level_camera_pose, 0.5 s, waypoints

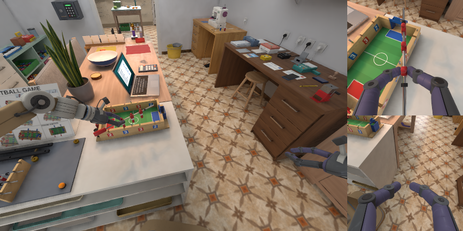R 426 442 253, -36 65 67, 89 0 46, 15, tips 0 -16 146, 0 16 146. L -254 491 455, 51 74 44, 65 0 -76, 5, tips 0 10 145, 0 -12 146. Base. Head 7 45. Camera 652, 0 71 71, 100 0 0
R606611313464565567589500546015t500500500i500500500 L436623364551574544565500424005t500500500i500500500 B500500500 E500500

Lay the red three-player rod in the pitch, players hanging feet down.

R607611313464565567589500546015t500499500 L444621377518574565596500473000t500477487i500537476
